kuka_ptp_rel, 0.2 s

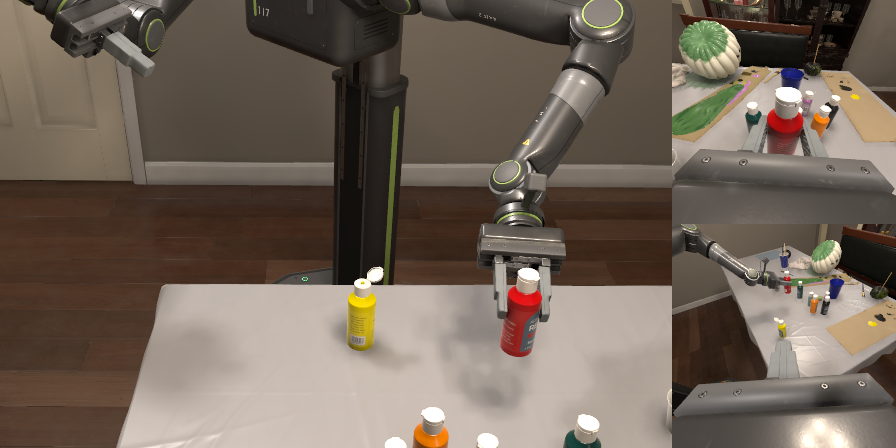R joints 73 -9 57 69 -102 -55, 573 168 1169, -29 81 -50, 94 34 0, 0. L joints -37 84 97 -24 -35 123, 404 731 951, 74 58 -34, 62 -79 0, 42. Torso joints 715. Camera 1137 1095 1575, -61 -58 -54, -70 72 1

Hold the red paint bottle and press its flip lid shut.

R: PTP_REL {A1 -0.01, A2 0.05, A3 -0.01, A4 0.04, A5 -0.01, A6 -0.02}
L: PTP_REL {A1 5.90, A2 -9.98, A3 -7.69, A4 -4.62, A5 5.89, A6 -5.60}
L: GRIP(32.2)
